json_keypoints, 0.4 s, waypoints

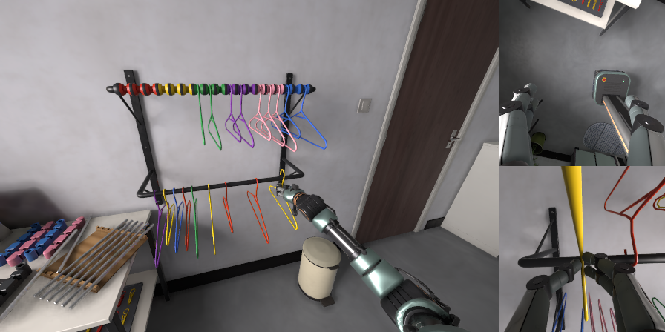R 684 -545 225, 94 -27 -20, 27 96 -1, 1, tips 0 -9 146, 12 9 147, -12 10 147. L 349 399 353, 0 0 -100, 0 -100 0, 126, tips 0 75 145, 12 -74 147, -12 -74 147. Base. Head -30 23. Camera 132 -47 642, 80 -46 -39, -50 -87 0
{"right": {"points": [570.8, -513.1, 249.7, 680.9, -555.4, 225.4, 686.6, -535.2, 225.2], "thumb": [0.0, -8.9, 145.6], "index": [11.5, 8.6, 147.0], "middle": [-11.5, 9.8, 146.6]}, "left": {"points": [349.4, 399.3, 473.3, 349.0, 325.9, 353.5, 348.9, 472.0, 353.0], "thumb": [0.0, 75.2, 145.4], "index": [11.5, -74.1, 146.5], "middle": [-11.5, -74.1, 146.5]}, "base": [0.0, 0.0, 0.000], "head": [-0.525, 0.402]}

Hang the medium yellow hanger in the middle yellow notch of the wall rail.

{"right": {"points": [503.5, -407.9, 352.3, 606.0, -451.3, 306.3, 612.0, -432.1, 306.0], "thumb": [0.0, -2.7, 142.8], "index": [11.5, 3.9, 145.6], "middle": [-11.5, 5.2, 145.1]}, "left": {"points": [349.5, 399.9, 473.0, 349.3, 326.5, 353.2, 349.2, 472.6, 352.7]}, "base": [0.1, -0.1, 0.000]}
